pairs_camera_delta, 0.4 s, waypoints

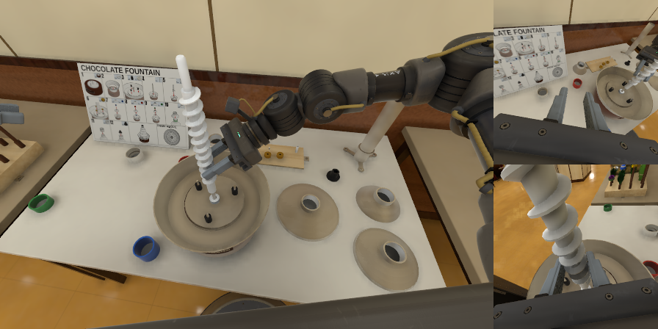R -93 5 476, -82 54 18, -35 -73 59, 36. L -449 -97 398, 56 -11 82, 73 53 -43, 28. Base. Camera 640, 0 -62 -78

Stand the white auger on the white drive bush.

R: position x=+1 y=+7 z=+9 rotation rx=+0.5 ry=+0.0 rz=+0.1 grip=-36 | L: position x=+1 y=+0 z=+0
